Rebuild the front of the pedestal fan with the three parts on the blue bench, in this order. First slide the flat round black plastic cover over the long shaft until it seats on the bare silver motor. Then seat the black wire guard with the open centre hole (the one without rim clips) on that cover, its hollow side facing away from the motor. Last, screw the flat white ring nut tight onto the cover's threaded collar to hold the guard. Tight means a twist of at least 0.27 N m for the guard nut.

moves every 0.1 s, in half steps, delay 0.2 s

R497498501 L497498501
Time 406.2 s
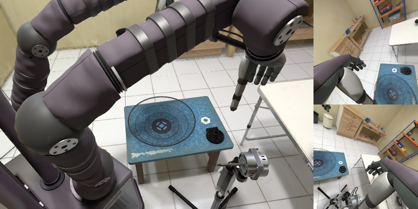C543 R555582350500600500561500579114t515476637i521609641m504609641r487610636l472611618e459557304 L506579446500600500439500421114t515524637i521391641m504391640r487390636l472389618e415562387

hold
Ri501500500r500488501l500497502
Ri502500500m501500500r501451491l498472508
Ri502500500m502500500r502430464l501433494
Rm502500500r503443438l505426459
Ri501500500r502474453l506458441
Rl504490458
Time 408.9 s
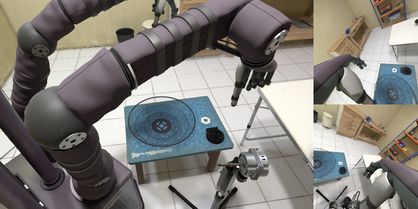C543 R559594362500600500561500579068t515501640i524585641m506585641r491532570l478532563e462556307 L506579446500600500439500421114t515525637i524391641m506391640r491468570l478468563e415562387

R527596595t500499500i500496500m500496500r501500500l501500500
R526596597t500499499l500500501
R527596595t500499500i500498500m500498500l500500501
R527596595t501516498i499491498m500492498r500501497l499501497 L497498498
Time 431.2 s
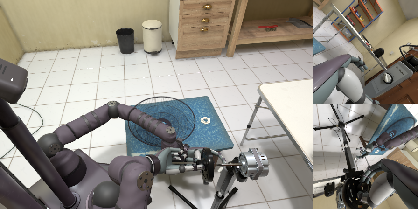C543 R532649338600501501499571570023t515520640i524557640m507559640r490536557l477535552e466675248 L562712369547502412412500453092t515512639i524405640m506405640r491468570l478468563e437697453

hold
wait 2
Rt501514497i499496499
hold
L498496499
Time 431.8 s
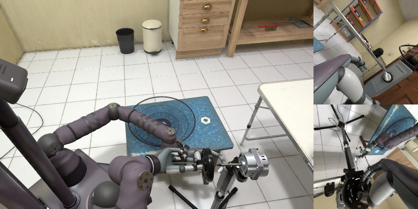C543 R532649338600501501499571570023t515520640i524557640m507559640r490536557l477535552e466675248 L562712369546500411411500454092t515512639i524405640m506405640r491468570l478468563e437701453

hold
hold
hold
R510500499 L505500487t500494500i500505500m500505500
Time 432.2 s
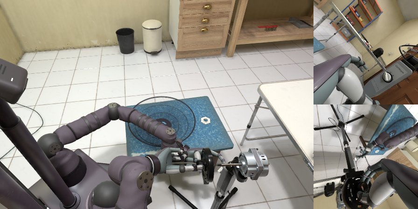C543 R532649338600501501499571570023t516520640i524557640m507559640r490536557l477535552e466675248 L562712369546500411411500454092t515512639i524405640m506405640r491468570l478468563e437701453

R523500497503498499500 L514500471
R538502498 L524500454t500494500i500505500m500505500
R547502499 L529500445t500494500i500505500m500505500
R556500499 L532500442i500505500m500505500
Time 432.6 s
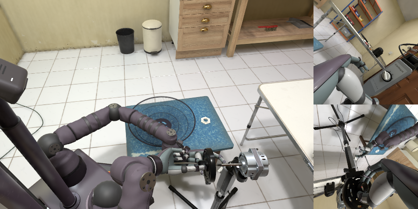C543 R534649338600501501499571571023t516520640i524557640m507559640r490536557l477535552e466676248 L563712366546500411411500454082t515506639i524409640m506410641r491468570l478468563e438701452

R562498500 L531500441t500495500i500505500m500505500
R564498501e533500507 L526500450t500495500i500505500m500505500
R565498502 L519498462i500505500m500505500
R565498502 Lt499497500i500505500m500505500
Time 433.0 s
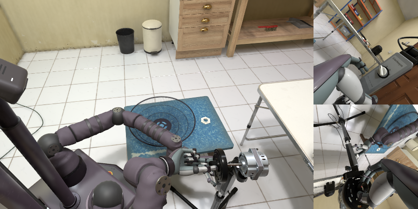C543 R544649338600501502498570571023t516520640i524557640m507559640r490536557l477535552e469676248 L569713357546500411411500454069t516500639i524415640m506416641r491468570l478468563e444702445

R561498502 L503498490t499497500i500505500m500505500
R550498501 Li500505500m500505500
R537498500 Lt500497500i500505500m500505500
R521498500 Lt500497500i500505500m500505500
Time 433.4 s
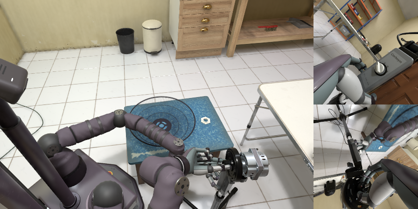C543 R555649338600501502498570571023t516520640i524557640m507559640r490536557l477535552e474675250 L571713353546500411411500454058t515495639i524422641m506422641r491468570l478468563e447702440

Lt500497500i500499500m501500500
Lt500497500i500499500m500499500
R498498499 Lt500497500
Lt500497500
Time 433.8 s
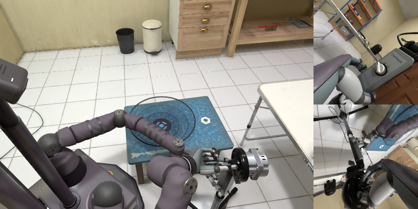C543 R558649338600501502498570571023t516520640i524557640m507559640r490536557l477535552e476674251 L571713353546500411411500454053t515491639i524423641m507424641r491468570l478468563e447702440

Lt500497500
Lt500501500i500501500m500501499
Lt501488499i499508499m500508498r500500498l500500498
Lt502473495i499515496m500515495r500500496l500500497
Lt503464491i498519495m500519494l500500497
R500498500 Lr500500496l500500497
R504498500498500499500 Lt502464491i498519495m499519494r500499496l500499497
R509498500t499513498i499496499m499490496 Ll500499497
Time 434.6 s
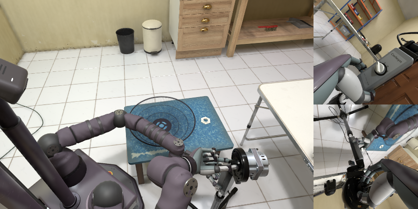C543 R559650338600501502498570571023t516520640i524557640m507559640r490536557l477535552e476675251 L571713353546500411411500454047t515487639i524425640m506425640r491468567l478468560e447702440

R511498501 Lr500499497l500499497
R509496500 Lr500499497l500499497
R507496499
R505496498 Lr500499497l500499497
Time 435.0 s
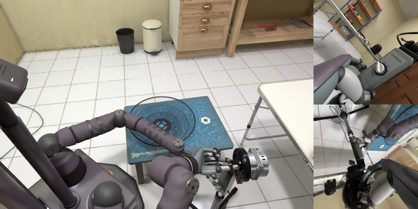C543 R560650338600500502499571571023t515520640i524557640m506559640r490536557l477535552e477674251 L571713353546500411411500454047t515487640i524425640m506425640r491467562l478467556e447702440

R504496500
hold
R501498503 Lr500498499l499498499
R502500501
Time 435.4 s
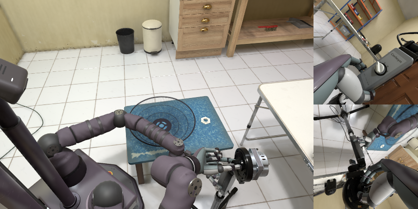C543 R561649338600500502498571571023t515520640i524557641m506559640r490536557l477535552e477674251 L571713353546500411411500454047t515487640i524425640m506425640r491465559l478466553e447702440

hold
R501500498
R503498499
R507496499
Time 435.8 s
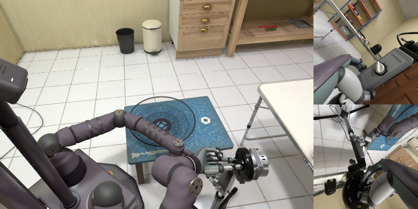C543 R562650338600500502499571571023t515520640i524557641m506559640r490536557l477535552e477674251 L571713353546500411411500454047t515487640i524425640m506425640r491463558l477464552e447702440

R512496500
R516496500 L497498501
R521496500e516504504 L496498500
R525498500
R526498499 L493498501
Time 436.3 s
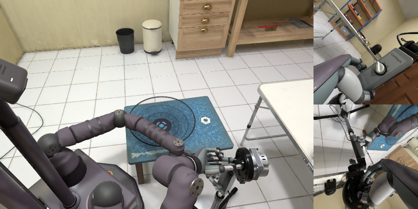C543 R562650338600500502498571571022t515520640i524557640m506558640r490536557l477535552e478674251 L571713353546500411411500454047t515487640i524425640m506425640r491463558l477464552e447702440

R528498500 L491498500
R528498500t501515497i499496498m500494499
R528498500
Lt502469491i498523494m500522492
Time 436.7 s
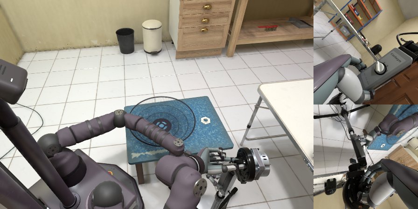C543 R565649338600500502499571571022t515519640i524556640m506558639r490536557l477535552e479674252 L571713353547500412412500453047t515485640i524424641m506424641r491463558l477464552e447702440

L488500500t502468490i498522494
hold
hold
hold
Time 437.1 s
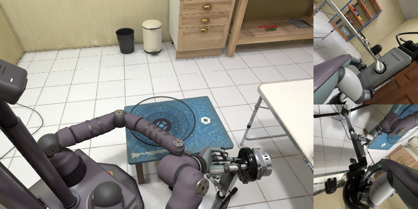C543 R566649338600500502499571571022t515519639i523556639m506557639r490536557l477535552e480674252 L571713353547500412412500453047t516483639i524422641m507422641r491463558l477464552e447702440

L489500503
hold
R515500502
R509500500 L491500504
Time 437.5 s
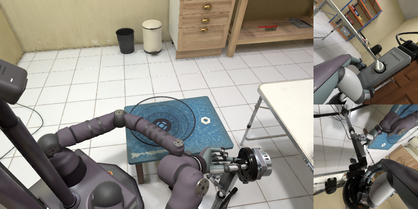C543 R566649338600500501499571571022t515519639i523556639m506557639r490536557l477535552e480674252 L571713353547500412412500453047t516482639i524421641m507421641r491463558l477464552e447702440

R502500501 L492500502
R496500500 L494500503
R493498501 L496500503
R490498501 L498498503t502467491i498522495m499521494
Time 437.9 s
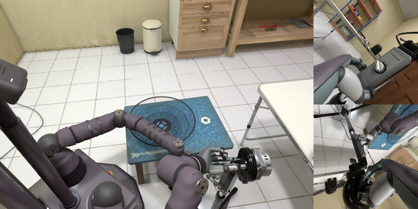C543 R565649338600500501499571571022t515519639i523556639m506557640r490536557l477535552e479674252 L571713353547500412412500453047t516483639i524421641m507422641r491463558l477464552e447702440

R490498501
R493498501 L501496503t503465490i498519496m499519494
R493496501500496500500
R493496496500490500500
